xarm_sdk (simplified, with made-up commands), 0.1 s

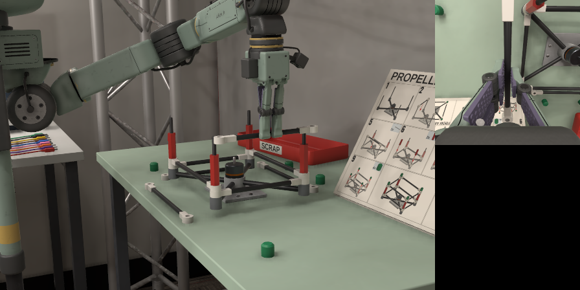R 504 -518 176, 0 -1 -100, 22 98 -1, 9. Base. Camera -239 -1395 389, 57 80 -21, 81 -58 -3
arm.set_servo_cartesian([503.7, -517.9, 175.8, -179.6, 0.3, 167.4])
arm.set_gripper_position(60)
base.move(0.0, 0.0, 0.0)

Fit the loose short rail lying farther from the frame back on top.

arm.set_servo_cartesian([514.3, -488.7, 194.8, -180.0, 0.0, 167.3])
arm.set_gripper_position(0)
